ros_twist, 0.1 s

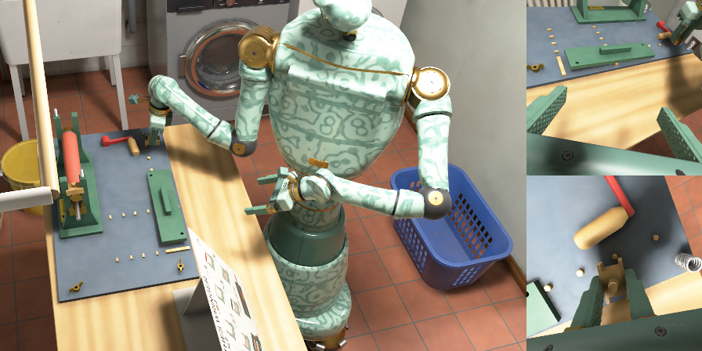R 111 -547 61, 6 -17 -98, -94 -35 0, 26. L 330 -137 173, 0 -85 -53, -100 -1 1, 110. Base. Camera 1549 125 1532, -69 -14 -71, -29 95 9

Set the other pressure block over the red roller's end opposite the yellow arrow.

right_twist: {linear: {x: 0.017, y: -0.020, z: 0.198}, angular: {x: 0.00, y: 0.04, z: 0.10}}
right_gripper: {position: 0.016}
left_twist: {linear: {x: 0.000, y: 0.000, z: 0.000}, angular: {x: 0.00, y: 0.00, z: 0.00}}
left_gripper: {position: 0.110}
cmd_vel: {linear: {x: 0.000, y: 0.000}, angular: {z: 0.00}}
